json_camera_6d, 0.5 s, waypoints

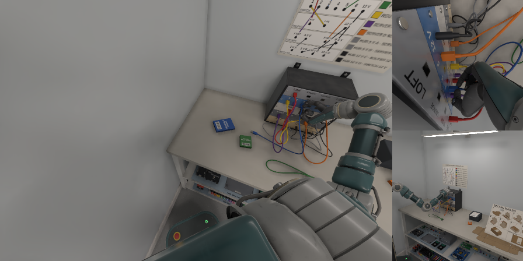R 483 -109 641, -45 -57 68, 0 77 64, 0, tips 17 36 106, 18 57 109, 7 43 64, -10 42 57, -21 40 52. Base. Camera 633, 0 -58 -82
{"arm": {"position": [0.483, -0.109, 0.641], "rotation": [0.892, -0.286, 0.349, -0.005, 0.767, 0.641], "gripper": 0.000, "thumb": [0.017, 0.036, 0.106], "index": [0.018, 0.057, 0.109], "middle": [0.007, 0.043, 0.064], "ring": [-0.010, 0.042, 0.057], "little": [-0.021, 0.040, 0.052]}, "base": [0.000, 0.000, 0.000]}

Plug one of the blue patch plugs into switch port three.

{"arm": {"position": [0.482, -0.111, 0.643], "rotation": [0.894, -0.323, 0.309, 0.021, 0.721, 0.693], "gripper": 0.000, "thumb": [0.021, 0.061, 0.089], "index": [0.024, 0.032, 0.089], "middle": [0.007, 0.045, 0.062], "ring": [-0.011, 0.042, 0.056], "little": [-0.022, 0.042, 0.051]}, "base": [0.000, 0.000, 0.000]}
